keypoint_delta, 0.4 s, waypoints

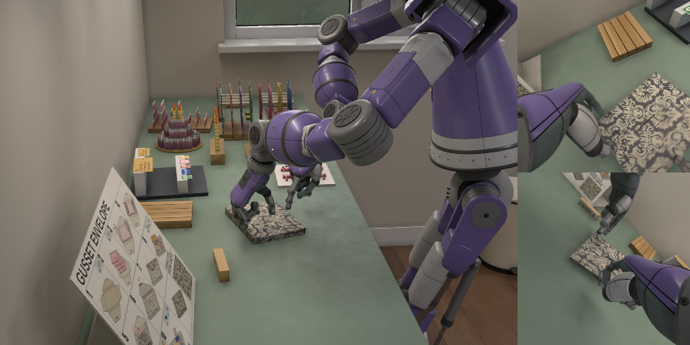R 121 685 1521, 6 100 7, -91 8 -40, 0, tips 33 78 94, 29 109 122, 5 40 64, -10 38 59. L -5 672 1387, 38 90 22, 89 -42 17, 35, tips 15 -14 124, 14 -85 125, 6 -44 74, -10 -40 66. Base. Camera 730, 0 37 93, 100 1 0

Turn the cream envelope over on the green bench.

R570514457456502503456496503t500500501i500499500m500500500r500500500 L490504479488516458492501497t500500500i500505500m500500501r500500501
